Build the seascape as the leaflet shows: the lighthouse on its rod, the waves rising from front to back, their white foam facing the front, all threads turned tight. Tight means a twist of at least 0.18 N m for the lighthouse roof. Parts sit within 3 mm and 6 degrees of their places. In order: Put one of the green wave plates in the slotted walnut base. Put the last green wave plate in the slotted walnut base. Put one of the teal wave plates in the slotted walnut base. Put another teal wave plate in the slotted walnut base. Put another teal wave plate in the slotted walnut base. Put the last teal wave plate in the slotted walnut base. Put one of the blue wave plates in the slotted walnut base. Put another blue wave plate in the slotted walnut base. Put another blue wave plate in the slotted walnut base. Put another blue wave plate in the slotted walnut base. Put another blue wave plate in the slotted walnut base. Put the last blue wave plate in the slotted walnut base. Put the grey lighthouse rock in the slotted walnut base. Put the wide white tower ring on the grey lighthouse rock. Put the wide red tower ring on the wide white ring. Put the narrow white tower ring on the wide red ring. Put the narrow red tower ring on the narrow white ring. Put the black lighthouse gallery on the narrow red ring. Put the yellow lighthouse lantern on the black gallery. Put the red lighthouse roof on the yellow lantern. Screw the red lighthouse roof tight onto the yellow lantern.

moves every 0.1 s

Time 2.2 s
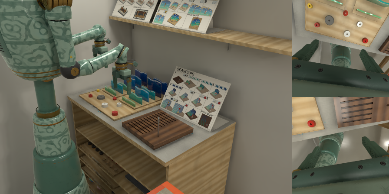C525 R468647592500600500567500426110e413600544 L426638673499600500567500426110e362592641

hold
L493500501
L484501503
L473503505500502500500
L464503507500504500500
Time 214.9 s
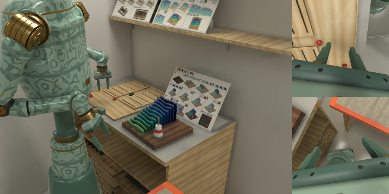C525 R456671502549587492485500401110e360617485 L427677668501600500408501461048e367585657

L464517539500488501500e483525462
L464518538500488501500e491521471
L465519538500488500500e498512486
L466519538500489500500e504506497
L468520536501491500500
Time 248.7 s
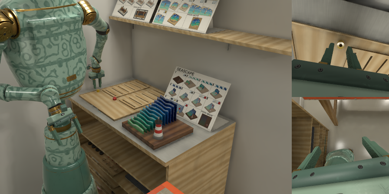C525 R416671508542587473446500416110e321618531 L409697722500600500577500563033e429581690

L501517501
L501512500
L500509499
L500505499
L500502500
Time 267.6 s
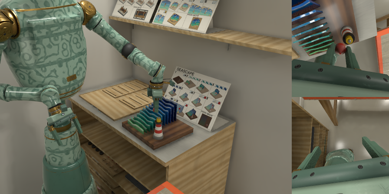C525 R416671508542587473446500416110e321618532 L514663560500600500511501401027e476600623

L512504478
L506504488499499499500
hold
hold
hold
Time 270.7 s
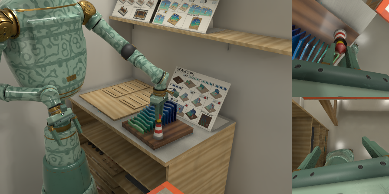C525 R416671508542587473446500416110e321618531 L517670555499600500440499420027e477599613

L500501502501553499500
L500501502500552500500
L500501502500552500500
L501501503501553499500
L501501503501553499500
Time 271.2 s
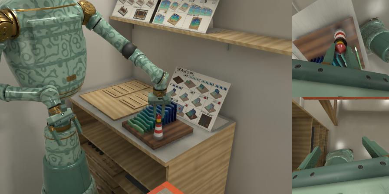C525 R416671508542587473446500416110e321618531 L517670555499600500400499504027e478597613

L501501503500552499500
L501501503500552499500
L502501503500553499500
L502501503500553499500
L502501502500552499500
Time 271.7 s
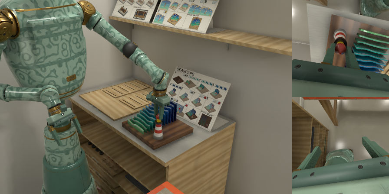C525 R416671508542587473446500416110e321618531 L516670555499600500446499584027e479596614

L502501502500552499500
L502501502500553499500
L502500502499552499500
L502500502499552499500
L502500502499552499500
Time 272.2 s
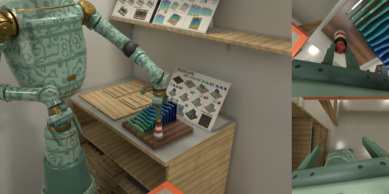C525 R416671508542587473446500416110e321618531 L516670556499600500537500593027e480595614

L502500501499553499500
L502500501500553499500
L502500501500552500500
L502500501500548500500
L502500501500531500500
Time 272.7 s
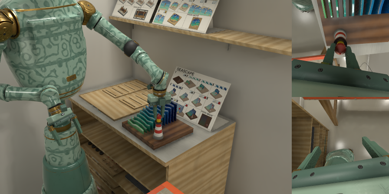C525 R416671508542587473446500416110e321618531 L517670556499600500596501528027e481594614

L502500501500512500500
hold
hold
L500500500500500500500
hold
hold
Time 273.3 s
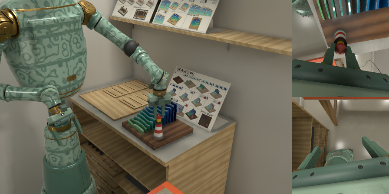C525 R416671508542587473446500416110e321618531 L517670556499600500597501523027e481594614

hold
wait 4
L500500500500500500510
hold
hold
L500499500500485500500
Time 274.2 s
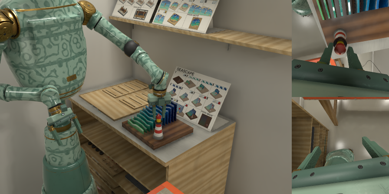C525 R416671508542587473446500416110e321618531 L517670556500600500597500523037e481594614

L501499500500463500500
L501500500500449500500
L500500500500444500500
L499500500500443500500
L499500500500443500500
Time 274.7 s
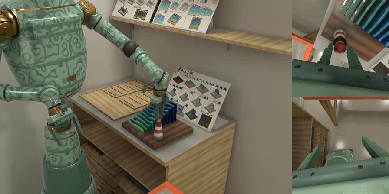C525 R416671508542587473446500416110e321618531 L517670556500600500545500589037e480595614

L500499500500444500500
L500499500500444500500
L500500500500443500500
L500500500500443500500
L500500501500444500500
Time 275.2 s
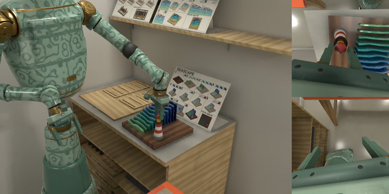C525 R416671508542587473446500416110e321618531 L517670556500600500445500584037e479597614

L500499501500444500500
L499499500500443500500
L499500500500443500500
L499500500500444500500
L500500500500444501500
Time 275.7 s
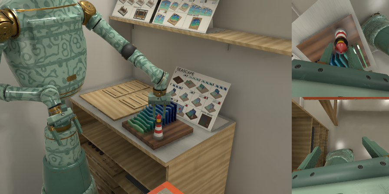C525 R416671508542587473446500416110e321618531 L517670556500600500400500506037e477598614

L500500500500443501500e499501499
L500500500500443500500
L500499500500444500500
L499499500500444500500
L499500500500443500500
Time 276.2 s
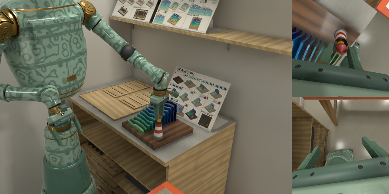C525 R416671508542587473446500416110e321618532 L517670556499600500444500417037e476600613

L499500500500443500500
L500500500500443500500
L500500499500444500500
L500500500500444500500
L500499500500444500500
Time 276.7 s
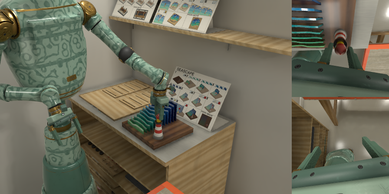C525 R416671508542587473446500416110e321618532 L517670556500600500553500415037e473602611

L500499500500443500500
L499500500500443500500e496502498
L499500500500458500500
L500499500500481500500
L500500500500495500500
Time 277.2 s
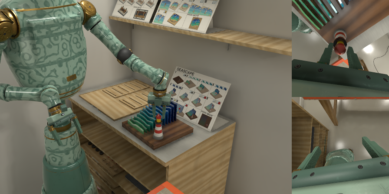C525 R416671508542587473446500416110e321617531 L517670556499600500598501478037e471604610

hold
L500499500500501500463
L500499500500515500500
L500499500500537500500
L500499500500552500500
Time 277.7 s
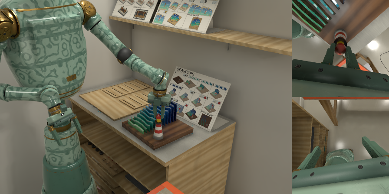C525 R416671508542587473446500416110e321617531 L517670556499600500593501464027e472603610

L500500500499556500500
L500500500499556500500
L500500500500557499500
L500500501500557499500
L500500501500556500500
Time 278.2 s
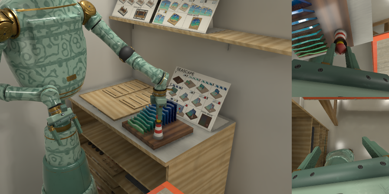C525 R416671508542587473446500416110e321617531 L517670556499600500507500400027e474601612

L500500501500557500500
L500500501500557500500
L500500502500557500500
L500500502500556500500
L500500502500556500500
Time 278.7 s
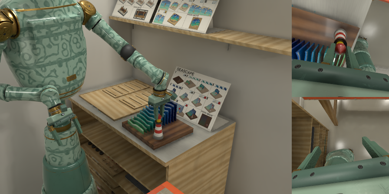C525 R416671508542587473446500416110e321617531 L517670555500600500417500444027e476599612

L500500502500556500500
L501500502500557500500
L501500503500557500500
L501500503500557500500
L501500503500556500500
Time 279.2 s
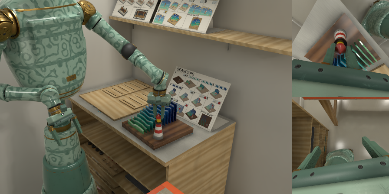C525 R416671508542587473446500416110e321617531 L517670555499600500410500543027e478598613

L502500503500556500500
L502500502500557500500
L502500502500557499500
L502500502500557499500
L502500502500556499500
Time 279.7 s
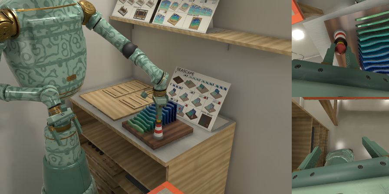C525 R416671508542587473446500416110e321617531 L516670555499600500491500600027e479596613

L502500502500556499500
L502500501500556499500
L502500501499557499500
L502500501499557500500
L502500501500556500500
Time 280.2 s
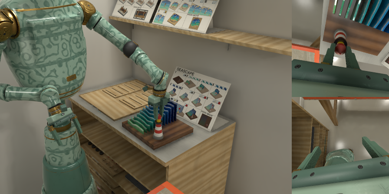C525 R416671508542587473446500416110e321617531 L516670556499600500581500558027e480595614

L502500501500542500500
L502500500500520500500
hold
hold
L501500500500500500500
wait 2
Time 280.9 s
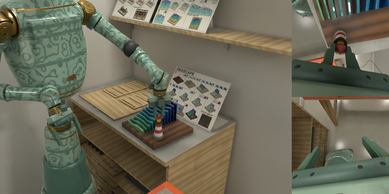C525 R416671508542587473446500416110e321617531 L517670556499600500597501523027e480594614

hold
hold
L501500500500499500510
hold
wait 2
L499499500500490500500
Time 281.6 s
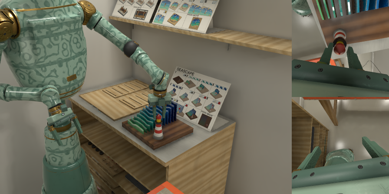C525 R416671508542587473446500416110e321617531 L517671556499600500597501523037e480594614

L500499500500468500500
L500500500500451500500
L500500500500445500500
L500499500500444500500
L500499500500444500500
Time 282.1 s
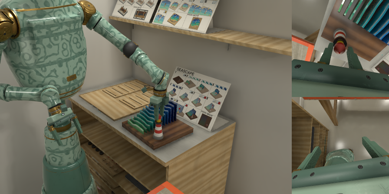C525 R416671508542587473446500416110e321617531 L517670556499600500549500587037e479595614

L500500500500444500500
L500500500500444500500
L500500501500444500500
L500500501500444500500
L499500500500444500500
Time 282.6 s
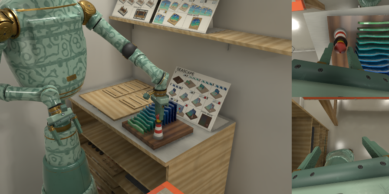C525 R416671508542587473446500416110e321617531 L517670556500600500451500587037e478597614

L499499500500444500500
L500499500500444501500
L500500500500444501500
L499500500501444500500
L499500500501444500500
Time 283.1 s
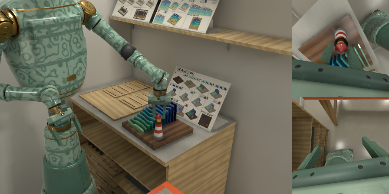C525 R416671508542587473446500416110e321617531 L517670556500600500400500503037e476599613

L500499500500444500500
L500500500500444500500
L500500500500444500500e498502499
L499500500500445500500
L500499500500445500500
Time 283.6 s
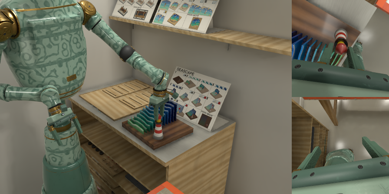C525 R416671508542587473446500416110e321617531 L517670556500600500446500416037e474601612

L499499500500444500500
L500500500500444500500
L500500500500444500500
L500500500500444500500
L499500500500444500500
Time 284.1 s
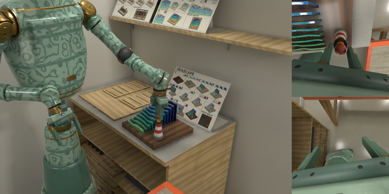C525 R416671508542587473446500416110e321617531 L517670556499600500535501406037e472603610

L499500500500444500500
L500499499500444500500e496503497
L500499500500451500500
L500499500500464500500
L500500500500474500500
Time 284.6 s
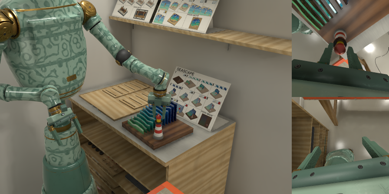C525 R416671508542587473446500416110e321618531 L517670556499600500598501479037e469605608

L500499499500478499500e492505493
L501498498500479499500e477512479
L500499499500482500500e471513470
L497502502501489501500
hold
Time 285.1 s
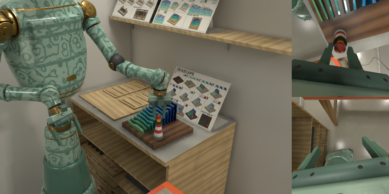C525 R416671508542587473446500416110e321617531 L517670556499600500599501513037e461609599

L501500501500500499500
hold
hold
L499499499500523500463e497500496
L499500500500546500500
